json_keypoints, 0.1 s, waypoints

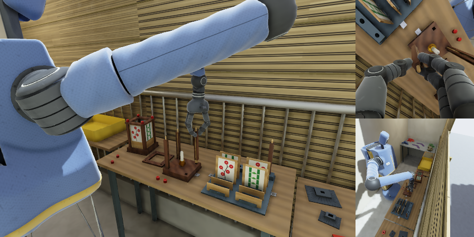R 681 -148 205, -4 3 -100, -84 54 5, 7, tips 0 -15 176, 15 15 177, -15 12 178. Base. Camera -55 -762 595, 67 68 -31, 70 -71 -4
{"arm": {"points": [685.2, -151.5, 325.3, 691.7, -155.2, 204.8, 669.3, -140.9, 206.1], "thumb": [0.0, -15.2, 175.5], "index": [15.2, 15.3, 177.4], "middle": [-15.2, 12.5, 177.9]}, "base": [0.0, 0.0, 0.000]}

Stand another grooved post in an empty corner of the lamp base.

{"arm": {"points": [687.3, -148.3, 318.8, 691.0, -149.9, 198.5, 673.6, -140.0, 199.4], "thumb": [0.0, 10.3, 162.0], "index": [15.2, -5.7, 167.6], "middle": [-15.2, -9.3, 167.8]}, "base": [-0.1, 0.6, 0.000]}
